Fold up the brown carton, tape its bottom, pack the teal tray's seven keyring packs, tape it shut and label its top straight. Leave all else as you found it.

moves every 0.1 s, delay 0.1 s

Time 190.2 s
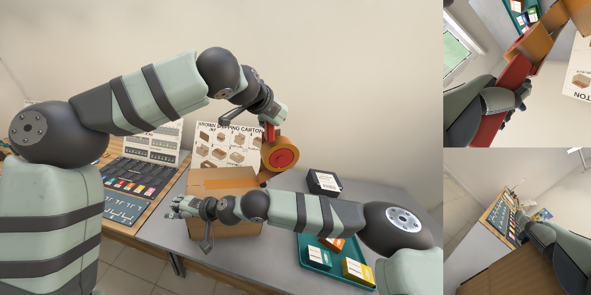C533 R472614323467593519419462544000t554580567i519568588m504571593r489566589e574565284 L536539356519527594414458529000t548447587i517470591m504479566r494483563e446525294 E517532

L477511499499501494500
L481510499499501497500r501501494
L479507499500500498500
L477505499500500499500
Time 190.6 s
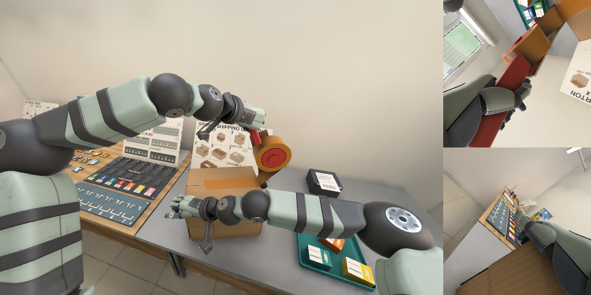C533 R472614323467592519419462544000t554580567i519568588m504571593r489566589e574565284 L524542356523524594408474529000t547446586i517470591m504479566r494484562e426534296 E517532

L476504499500500500500
L476505499500501501500
L476506499500501502500
Rr500499501 L477508500499501503500
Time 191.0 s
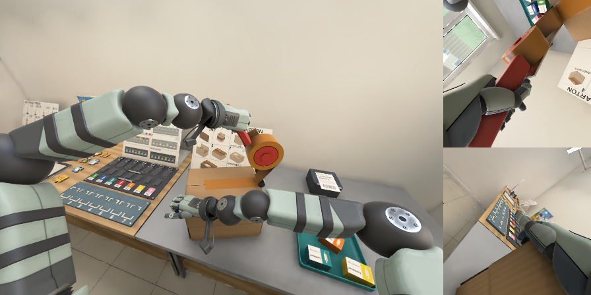C533 R472614323467593519419462544000t554580567i519568588m504571593r489566589e574566284 L515542356524521595406481528000t547446586i517470591m504480566r494485562e418538295 E517532

L479508501500501502500
L480508500500501502500
L481507500500501503500
L488506500501500504500
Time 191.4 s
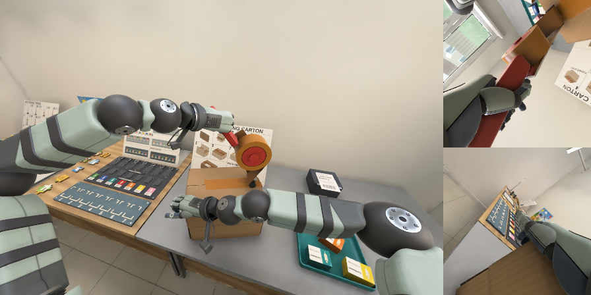C533 R472614323467593519419462544000t554580567i519568588m504571593r489566589e575566284 L506543356526521594405486529000t547446587i517470591m504480566r494485562e409544293 E517532

hold
Rr500498499 L501505501500500505500
hold
L500506501
